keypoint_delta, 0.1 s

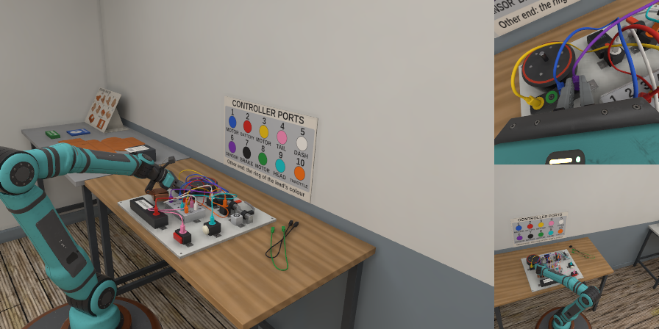R -244 655 1534, 76 54 35, 42 0 -91, 12. Base. Camera 725, 1 33 94, 100 -3 0

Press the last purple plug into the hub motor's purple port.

R500498500504500489494500511 B500500500
